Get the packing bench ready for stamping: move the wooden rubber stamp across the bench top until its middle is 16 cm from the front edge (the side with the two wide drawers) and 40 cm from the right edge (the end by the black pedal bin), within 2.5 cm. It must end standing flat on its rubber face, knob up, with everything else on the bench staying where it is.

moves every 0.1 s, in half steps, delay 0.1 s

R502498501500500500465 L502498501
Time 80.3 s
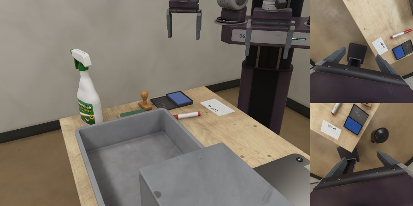C527 R530575542500600500407500536110e574468567 L594576478500600500407500536110e639481513

R493502489 L511498499
R476508471497500501500 L521500494
R458514453495500503500 L533500488
R444518438493500502500 L543500482
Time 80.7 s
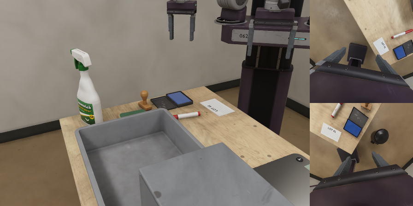C527 R523577535500600498407500536075e569470563 L598576476500600500407500536110e641480513

R436522429492500504500 L546498481
R435522429492500504500 L543498484
R435522429492500504500 L535498488
R435522429492500504500 L528500492
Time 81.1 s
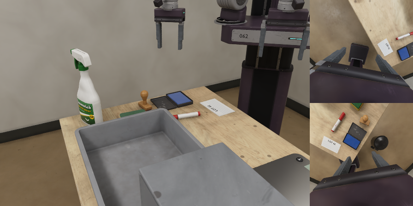C527 R511582522499600494407501536075e556477554 L606576473500600500407500536110e646478512

R435522429492500506500 L518498495
R435522429490500505500 L509498499
R436530431490500505500
R441542435492500506500
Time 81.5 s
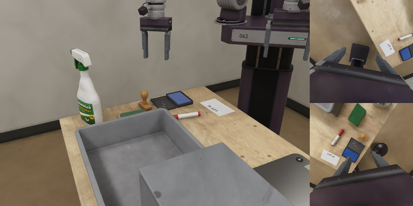C527 R497588507497599490407501536075e545488545 L608576472500600500407500536110e647478512

R453554443492500506500
R468560456492500504500
R479556472492500504500
R490546484
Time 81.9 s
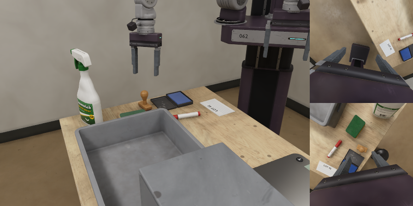C527 R489600497495599486407501536075e537500539 L607576472500600500407500536110e647478512

R497528495
hold
L504498501
hold
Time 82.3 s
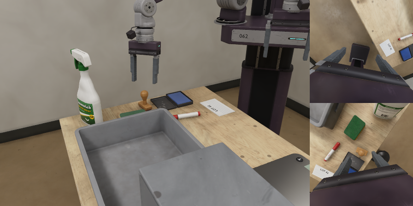C527 R488604496494599484407500536075e536502538 L608576472500600500407500536110e647478512

R502498501
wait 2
R504496501 L504498501
R506496502 L506498502
hold
R504496501
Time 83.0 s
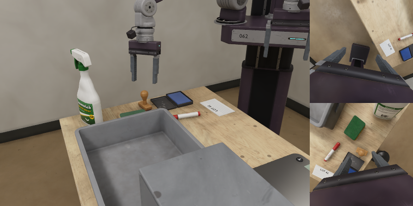C527 R488604496494599484407500536075e536502538 L608576472500600500407500536110e647478513

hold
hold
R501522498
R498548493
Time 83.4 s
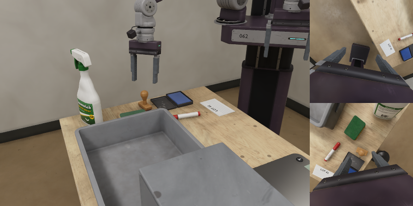C527 R488607496494599484407500536075e536503538 L608576472500600500407500536110e647478513

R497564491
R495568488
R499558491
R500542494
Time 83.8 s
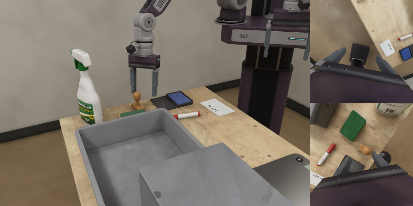C527 R487619494495599485407501536075e532513534 L608576472500600500407500536110e647478513

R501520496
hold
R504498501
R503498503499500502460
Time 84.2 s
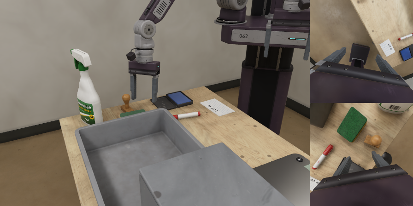C527 R487622493494599484407500536075e531515533 L608576472500600500407500536110e647478513

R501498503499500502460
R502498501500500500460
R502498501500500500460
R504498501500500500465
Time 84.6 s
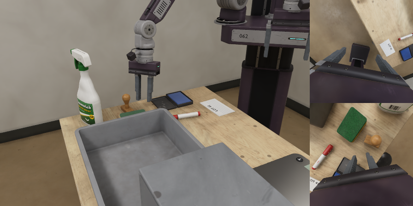C527 R487623493494599484407500536035e531515533 L608576472500600500407500536110e647478513

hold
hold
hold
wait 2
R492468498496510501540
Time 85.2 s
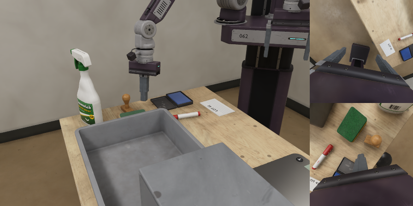C527 R487623493494599484407500536000e531515533 L608576472500600500407500536110e647478513

R479440493492520504540
R457432489492528506540
R440442485492530504539
R438464482492524504500
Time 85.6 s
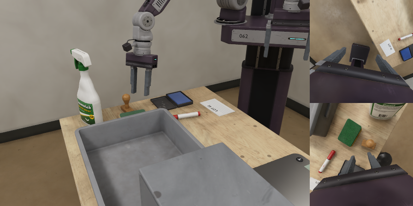C527 R478610491488597480415500552074e532512536 L608576472500600500407500536110e647478513

R450486486495518503500
R473496493497510503500
hold
hold
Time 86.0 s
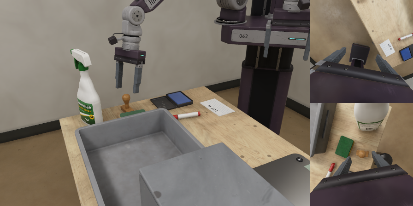C527 R471609489485597479420500559075e530516535 L608576472500600500407500536110e647478513

hold
hold
R499516497
R496534492
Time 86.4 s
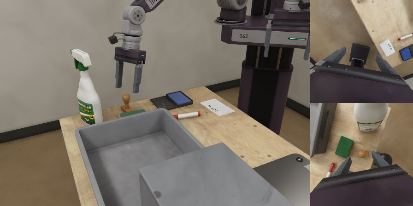C527 R471610489485597479419500559075e530517535 L608576472500600500407500536110e647478513

R495546490
R493548489
R494542492
R497530495
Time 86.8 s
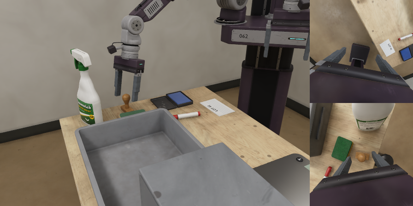C527 R470619487485597479419500559075e528527533 L608576472500600500407500536110e647478513

R501514498
hold
hold
R502496501500500500460
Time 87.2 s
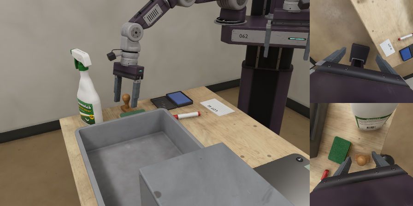C527 R469622486485597479419500559075e527529533 L608576472500600500407500536110e647478513

R501496503500500500460
R503498503500500500460
R504498501500500500460
R504496501500500500465
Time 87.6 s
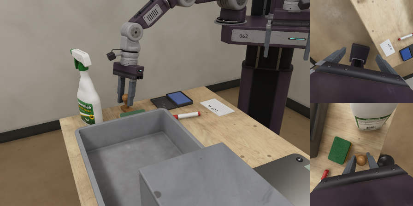C527 R469622486485597479419500559035e527530533 L608576472500600500407500536110e647478513

hold
hold
hold
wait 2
R502470501499498502500
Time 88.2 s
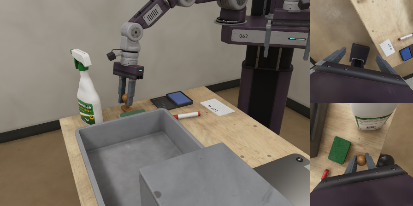C527 R469622486485597479419500559030e527530533 L608576472500600500407500536110e647478513

R507442498
R524420491500496500500
R545416483501494498500
R570432470501492498500
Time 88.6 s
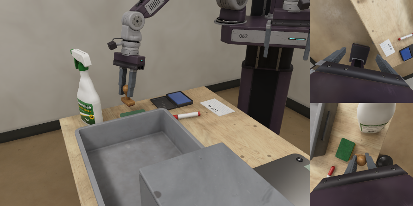C527 R473608484485596478418500557030e531517533 L608576472501600500407500536110e647478513

R592460460501492498500
R601482454500492500500
R603492453500492500500
R603496453501494498500
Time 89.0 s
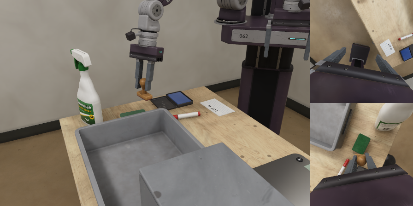C527 R495603473486596478415499552030e542505529 L608576472501600500407500536110e647478513

R601498453501494498500
R599498452501492498500
R601498448499492497500
R599498446498494499500
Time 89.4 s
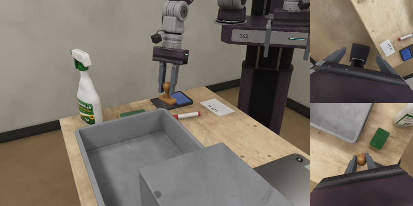C527 R513603464487597478412500548030e552501523 L608576472500600500407500536110e647478513

R596498442500494500500
R593498439501492498500
R592498437499492497500
R590498436498494499500
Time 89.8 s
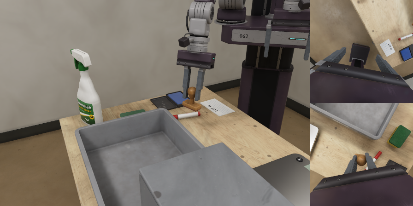C527 R533603451489597477410500544030e562503516 L608576472500600500407500536110e647478513

R590500436498494499500
R588508436498492499500
R584522441498492499500
R567544454498494499500
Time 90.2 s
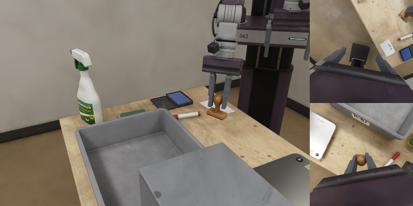C527 R551605438490597477408500540030e571511509 L608576472500600500407500536110e647478513

R546560468498494499500
R522558484
R508544494498496499500
R501524503 L501498504
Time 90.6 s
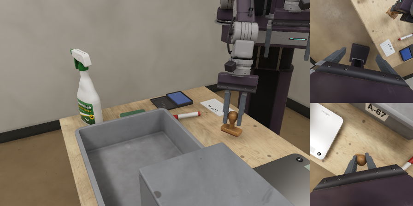C527 R558617433491597476407500537030e574521505 L608576472500600500407500536110e647478513

R499508504
hold
hold
hold
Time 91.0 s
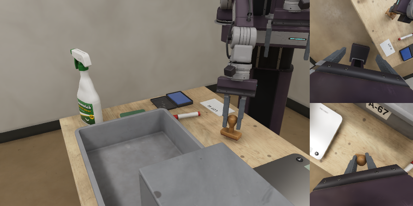C527 R558618433491597476407500536030e574522505 L608576472500600500407500536110e647478513

hold
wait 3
R499510504
R499522504
R501522503
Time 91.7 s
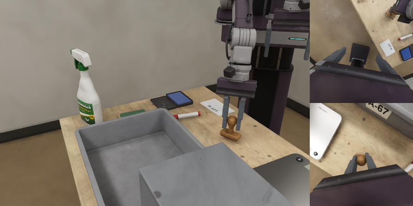C527 R557621433491597476407500536030e574524505 L608576472500600500407500536110e647478513

R501512503
R501504503
hold
hold
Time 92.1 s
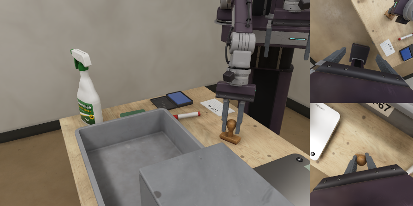C527 R557622433491597476407500536030e574525504 L608576472500600500407500536110e647478513

hold
R501502503500500500525
hold
hold
hold
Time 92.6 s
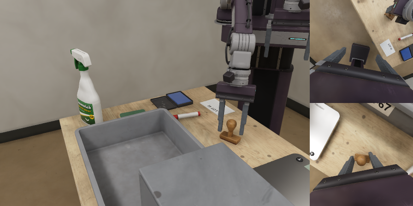C527 R557623433491597476407500536055e574525504 L608576472500600500407500536110e647478513

R503480505500500500520
R505454512
R508426521
R510406526
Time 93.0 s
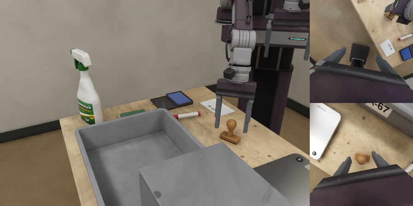C527 R558614435491596475407500536075e574516506 L608576472500600500407500536110e647478513

R510402526
R509412524
R507436519
R505470510
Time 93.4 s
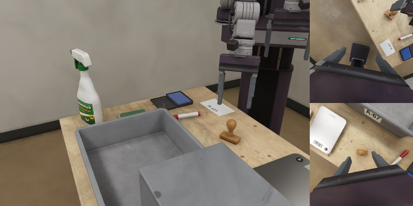C527 R560597440491596475407500536075e576502513 L608576473500600500407500536110e647478513

hold
hold
R499498502
hold
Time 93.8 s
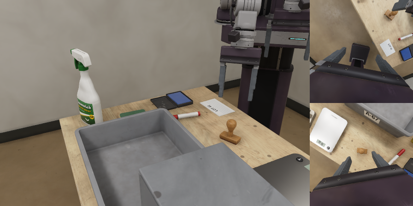C527 R560596440491597476407500536075e576502513 L608576472500600500407500536110e647478513

hold
hold
hold
hold
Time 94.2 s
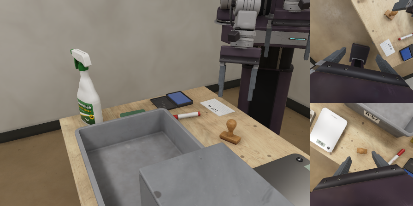C527 R560596440491597476407500536075e576502513 L608576472500600500407500536110e647478513

hold
hold
hold
hold
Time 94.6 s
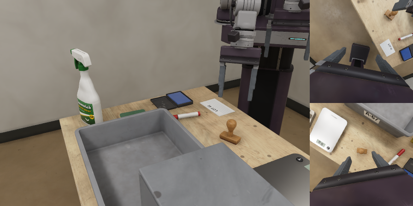C527 R560596440491597476407500536075e576502513 L608576472500600500407500536110e647478513

hold
hold
hold
hold
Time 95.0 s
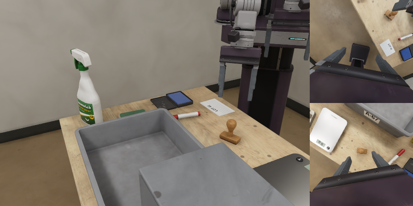C527 R560596440491597476407500536075e576502513 L608576472500600500407500536110e647478513

done
